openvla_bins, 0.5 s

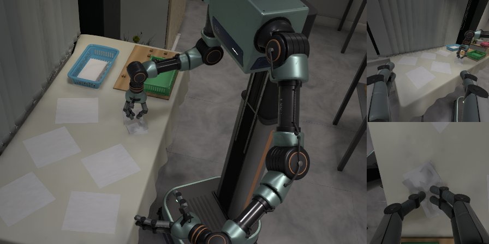R -210 -29 1830, -11 72 68, -98 -17 3, 7, tips 0 -13 145, 12 12 147, -12 11 147. L -73 253 1238, -72 -35 60, 69 -44 57, 126, tips 0 75 145, 12 -74 147, -12 -74 147. Base. Camera 2064, 11 -72 -68

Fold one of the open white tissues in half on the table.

133 126 136 121 179 175 0 128 131 129 128 125 128 128 126 128 128 128 128 128 128 128 255 128 128 128 128 128 128 128 128 128 128 128 128
